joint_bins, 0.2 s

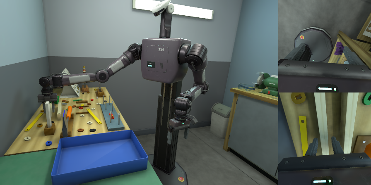R joints 46 24 22 36 9 -87 75, 578 -555 822, 0 0 -100, -90 44 0, 38. L joints -47 -3 2 135 8 -88 58, 222 240 785, 0 0 -100, 93 -36 0, 110. Torso joints 745. Base. Camera 976 553 1252, -75 -61 -26, -64 77 5

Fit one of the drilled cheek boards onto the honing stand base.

129 128 128 127 128 129 128 89 128 128 128 128 128 128 128 255 128 128 128 128
